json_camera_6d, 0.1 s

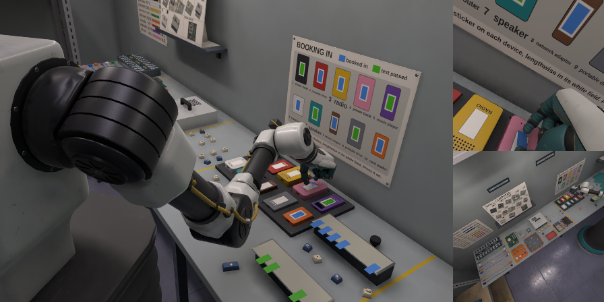R 244 80 1052, 0 77 64, 87 -32 38, 9, tips 15 30 124, 16 64 125, 6 44 75, -10 40 66, -21 39 60. Base. Camera 634, 1 -87 -49
{"arm": {"position": [0.244, 0.080, 1.052], "rotation": [-0.492, -0.557, 0.669, 0.871, -0.315, 0.377], "gripper": 0.009, "thumb": [0.015, 0.030, 0.124], "index": [0.016, 0.064, 0.125], "middle": [0.006, 0.044, 0.075], "ring": [-0.010, 0.040, 0.066], "little": [-0.021, 0.039, 0.060]}, "base": [0.000, 0.000, 0.000]}

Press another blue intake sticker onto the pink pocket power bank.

{"arm": {"position": [0.243, 0.083, 1.053], "rotation": [-0.467, -0.564, 0.681, 0.870, -0.158, 0.466], "gripper": 0.009, "thumb": [0.015, 0.030, 0.124], "index": [0.015, 0.064, 0.125], "middle": [0.006, 0.044, 0.075], "ring": [-0.010, 0.040, 0.067], "little": [-0.021, 0.039, 0.060]}, "base": [0.000, 0.000, 0.000]}
